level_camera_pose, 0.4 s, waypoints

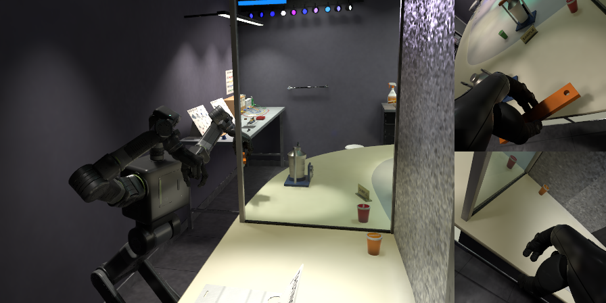R -140 440 1388, 0 100 0, 97 0 -23, 28, tips 15 25 125, 24 68 126, 6 68 125, -10 40 66, -21 40 59. L 50 455 1818, 0 100 0, -100 0 2, 19, tips 16 -28 124, 24 -63 125, 6 -63 125, -10 -43 56, -22 -41 51. Base. Camera 663, -1 23 97, 100 5 0
R465610597500600500597500477028t500500500i500500500m500500500r500500500l500500500 L512614704500600500400500502019t500500500i500500500m500500500r500500500l500500500 B500500500

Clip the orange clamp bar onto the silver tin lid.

R465610597500600500597500477029 L545608727500600500402500519005t502486496i499507498m500506497l501501501
